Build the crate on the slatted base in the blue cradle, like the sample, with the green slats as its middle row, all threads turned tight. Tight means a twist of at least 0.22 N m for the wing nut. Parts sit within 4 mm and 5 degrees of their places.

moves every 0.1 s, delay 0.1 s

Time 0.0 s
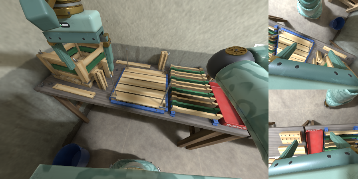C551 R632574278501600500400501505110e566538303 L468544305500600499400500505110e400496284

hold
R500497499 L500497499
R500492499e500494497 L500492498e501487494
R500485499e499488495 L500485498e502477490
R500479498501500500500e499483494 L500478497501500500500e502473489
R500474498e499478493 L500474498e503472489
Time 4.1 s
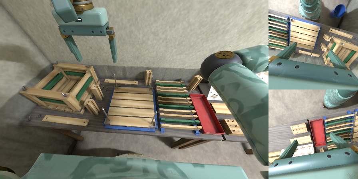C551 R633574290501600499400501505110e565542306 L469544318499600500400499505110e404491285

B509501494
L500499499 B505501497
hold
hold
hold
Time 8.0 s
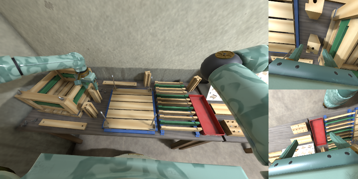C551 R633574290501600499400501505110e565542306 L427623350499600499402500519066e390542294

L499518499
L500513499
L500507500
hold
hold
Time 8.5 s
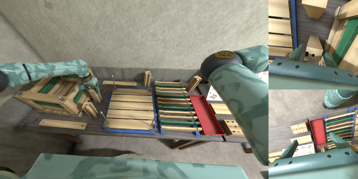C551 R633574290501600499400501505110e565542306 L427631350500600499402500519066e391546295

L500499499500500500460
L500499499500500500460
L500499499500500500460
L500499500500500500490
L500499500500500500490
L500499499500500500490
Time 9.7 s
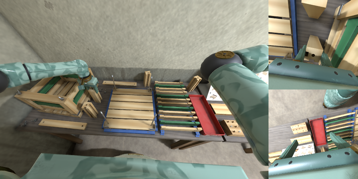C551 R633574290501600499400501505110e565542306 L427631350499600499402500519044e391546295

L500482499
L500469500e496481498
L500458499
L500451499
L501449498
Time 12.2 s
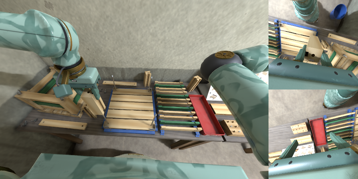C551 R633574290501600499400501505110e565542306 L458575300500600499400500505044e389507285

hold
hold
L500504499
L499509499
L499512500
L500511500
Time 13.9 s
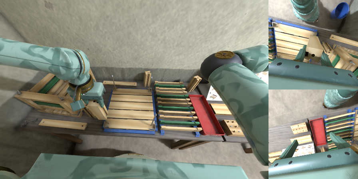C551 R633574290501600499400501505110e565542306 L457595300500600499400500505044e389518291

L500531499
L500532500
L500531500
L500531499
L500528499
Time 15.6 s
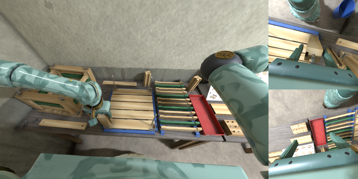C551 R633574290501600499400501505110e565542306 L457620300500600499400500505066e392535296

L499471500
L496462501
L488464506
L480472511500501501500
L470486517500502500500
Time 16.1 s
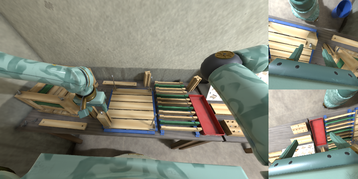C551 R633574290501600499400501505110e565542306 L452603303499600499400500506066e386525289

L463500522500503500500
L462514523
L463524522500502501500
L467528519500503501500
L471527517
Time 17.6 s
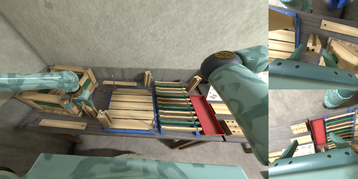C551 R633574290501600499400501505110e565542306 L427627318500600499401500512066e376539279

L500514499
L500506499
hold
hold
L500499500500500500460
L500499500500500500460
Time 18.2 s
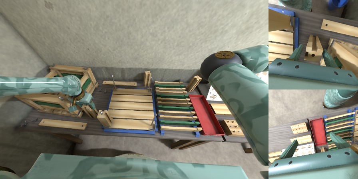C551 R633574290501600499400501505110e565542306 L427630318500600499401500512066e376541280

L500500500500500500460
L500500500500500500490
L500500499500500500490
L500500499500500500490
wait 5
L500492500
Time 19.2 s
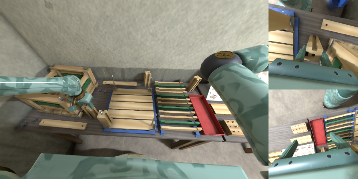C551 R633574290501600499400501505110e565542306 L427630318500600500401500512044e376541280

L500481500
L500467500
L500456499
L501449499
L501449500e497478493
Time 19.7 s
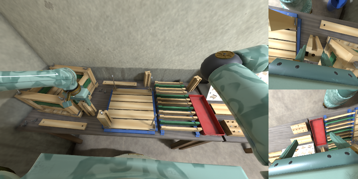C551 R633574290501600499400501505110e565542306 L427615318500600500401500512044e373534275

L503452504
L508457510
L515466522
L522473533500499500500
L526477539500498500500
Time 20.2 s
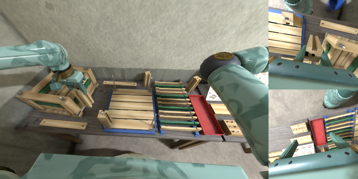C551 R633575291501600499400501505110e565543306 L432593326500600499401500512044e379524282

L526478539
L527477539501499500500
L527477539501498500500
L526477540
L526479539501499500500
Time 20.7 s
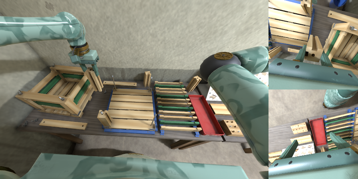C551 R633575291501600499400501505110e565543306 L446581348499600498400499508044e399517298

L526482540501498500500
L525486539
L521495533501499500500
L515503524
L508506514
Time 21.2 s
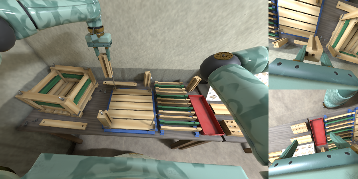C551 R633575291501600499400501505110e565543306 L459574368499600498400499506044e422518308

L503505506
L500503502501499500500
hold
hold
hold
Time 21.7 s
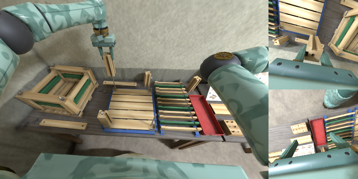C551 R633575291501600499400501505110e565543306 L461577371499600499400499505044e424520309

hold
L499504499
L499509498501500501500
L500511499
L500510499
L500506499
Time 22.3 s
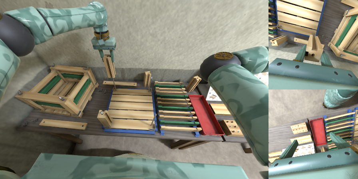C551 R633575291501600499400501505110e565543306 L461581370498600500400498505044e423522309

hold
hold
hold
L500507500
L500516500
L500524499e500510503
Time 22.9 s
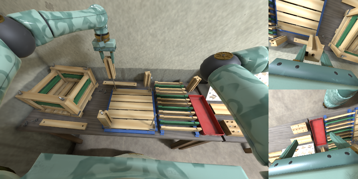C551 R633575291501600499400501505110e565543306 L461584370498600500400498505044e423524310

L499530499e500512503
L500532499
L500531499
L500532499
L500532500
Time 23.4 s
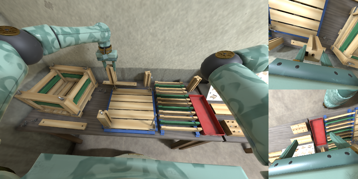C551 R633574290501600499400501505110e565542306 L461600370498600500400498505044e423532311

L500531500
L500531499
L500528499
L500523500
L500517500
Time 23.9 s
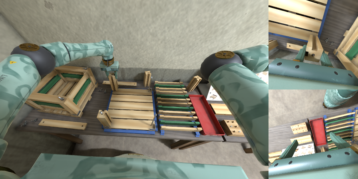C551 R633574290501600499400501505110e565542306 L461618370498600500400498505044e425542311

L500511499
L500504499
L500501499500500500522
hold
hold
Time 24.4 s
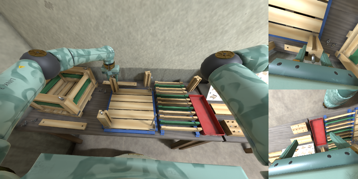C551 R633574290501600499400501505110e565542306 L461622370498600500400498506065e426544311

hold
hold
hold
L500491500
L499480499e496484500
L498467498500499500500
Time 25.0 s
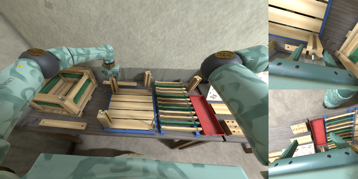C551 R633574290501600499400501505110e565542306 L461618370499600500400499505066e425541311

L495458498500497500500
L487463496500494500500
L478473493499490500500
L471485491499486500500
L466493490500483500500
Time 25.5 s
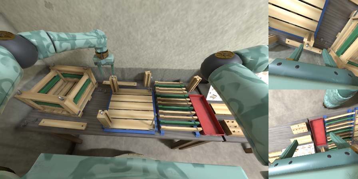C551 R633574290501600499400501505110e565542306 L452602367498600500401498490066e415530308

L462497489500482500500
L462498488500482499500
L465498489499482499500
L467498490499483500500e480493488
L475498492500488500500
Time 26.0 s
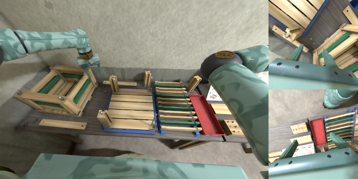C551 R633574290501600499400501505110e565542306 L432600362499600500410499457066e399526300

L484499495500492500500
L492499497
hold
hold
hold
B501497497
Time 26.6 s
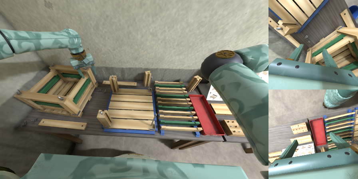C551 R633574290501600499400501505110e565542306 L428600360499600499413499451066e396525298

B505490487
B510479472
B514469459
B517462450
L502499500 B519457444
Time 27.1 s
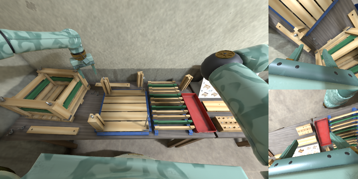C551 R633574290501600499400501505110e570542305 L428600360500600499413499451066e401525301

B519455442
B518456444
B517461449
B514469459
B510477470
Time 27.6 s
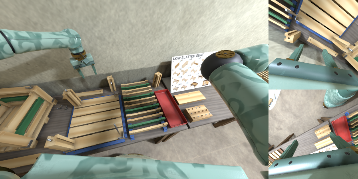C551 R633574290500600499400500505110e567542305 L427600360499600499413499451066e398525300

B505489485
hold
hold
hold
hold
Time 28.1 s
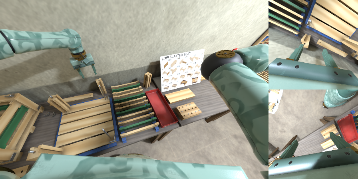C551 R633574290501600499400501505110e566542306 L428600360499600499413499451066e397525298

hold
hold
hold
L501504503
L505510507
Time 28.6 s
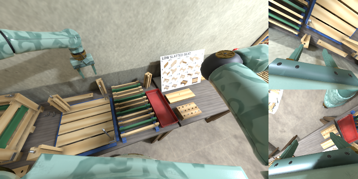C551 R633574290501600499400501505110e565542306 L428600360499600499413499451066e397526299

L508519512
L510526517
L510529519
L509529517
L507522512
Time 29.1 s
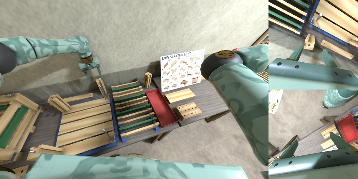C551 R633574290501600499400501505110e565542306 L432613368499600499413499451066e408536306

L504515507
L501507503
hold
hold
L500499499500499500500
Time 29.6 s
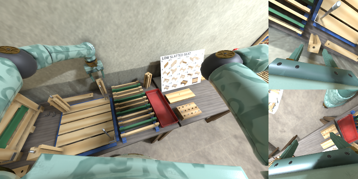C551 R633574290501600499400501505110e565542306 L434618371499600499413499451066e411539307

hold
hold
L498507499
L497514499
L498520499
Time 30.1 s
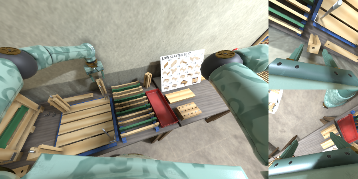C551 R633574290501600499400501505110e565542306 L433621371499600499413499450066e411541307

L500523500
L500520500
L500513499
L500506499
hold
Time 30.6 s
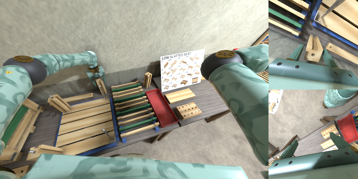C551 R633574290501600499400501505110e565542306 L433630371499600499413499450066e414547308

hold
L500499500500500500460
L500499500500500500460
L500500499500500500460
L500500499500500500490
L500500499500500500490
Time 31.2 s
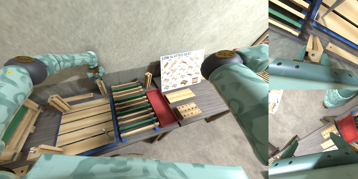C551 R633574290501600499400501505110e565542306 L433630371499600499413499450044e414547308

L500500500500500500490
hold
hold
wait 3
L500492499
L500482499
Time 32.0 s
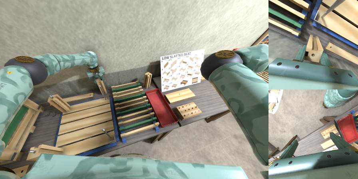C551 R633574290501600499400501505110e565542306 L433629371499600499413499450044e413546307

L499468500e493477499
L499456499
L500450499
L500448499500501500500
L501450497500504500500
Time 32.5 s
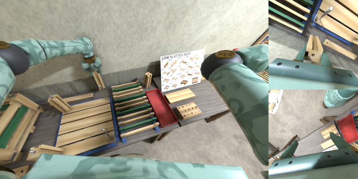C551 R633574290501600499400501505110e565542306 L433607371499600500413499451044e408532306

L502453495500509500500
L505461490500518500500
Re500499500 L506468486499527500500e491483492
L507471484499532500500e490486491
L507472483500534500500e489488491
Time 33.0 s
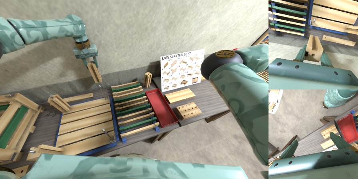C551 R633574290501600499400501505110e565541306 L435586365499600500401499488044e403522302

L507472482500534500500
L508472483499534500500
L508477482499535500500
L508482483500535500500
L508489483500535500500
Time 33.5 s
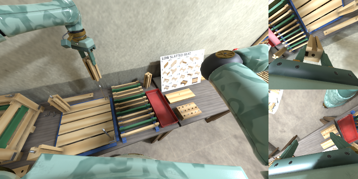C551 R633574290501600499400501505110e565542306 L440574356499600500414499551044e398518297

L507495483500534500500
L507499483499534500500
L507500483499533500500
L506502486500526500500
L505505490500520500500
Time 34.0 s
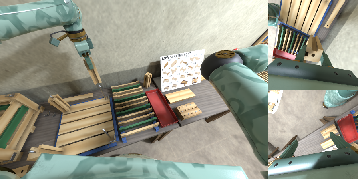C551 R633574290501600499400501505110e565542306 L443573348499600500459500591044e394521295

L503506494500512500500
L502505497500506500500
L500502498
L500500499
hold
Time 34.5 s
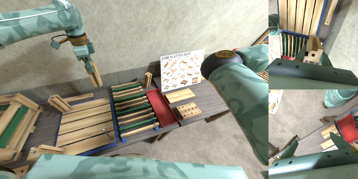C551 R633574290501600499400501505110e565542306 L444575346499600500471500596044e393523295

hold
hold
L500505500
L501510500
L501511499
L500510499
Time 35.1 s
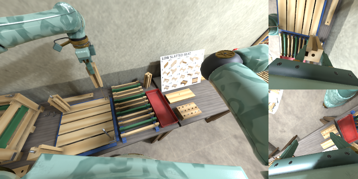C551 R633574290501600499400501505110e565542306 L444579346499600500471500596044e393525296

L500506499
hold
hold
L500507500
L500516500
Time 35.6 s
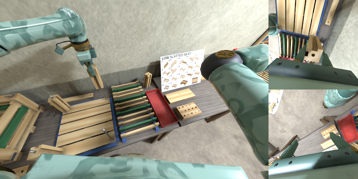C551 R633574290501600499400501505110e565542306 L444582346499600500471500596044e393527296

L500525499
L500530499
L500531499
L500531499
L500531500
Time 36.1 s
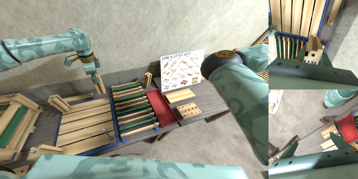C551 R633574290501600499400501505110e565542306 L445598346499600500471500596044e393536297

L500532500
L500532499e502513501
L500530499
L500528499
L500524499
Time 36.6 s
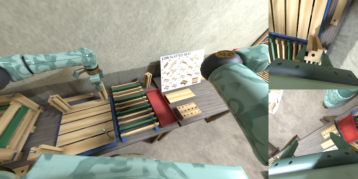C551 R633574290501600499400501505110e565542306 L445616346499600499471500596044e394544297

L500517500
L500511500
L500505499
L500501499500500500522
hold
